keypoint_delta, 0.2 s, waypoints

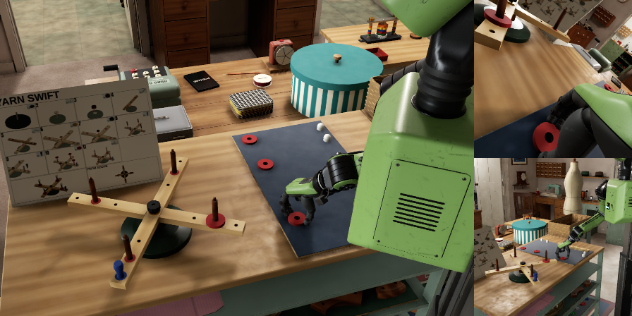R 164 923 970, 0 100 0, -75 0 67, 41, tips 14 16 124, 24 73 125, 6 72 125, -10 41 58. Base. Camera 947, 0 60 80, 100 -1 0

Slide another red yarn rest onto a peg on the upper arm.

R492484503485501514508499495t501510499i500498500m500495499r500501499 B500500500
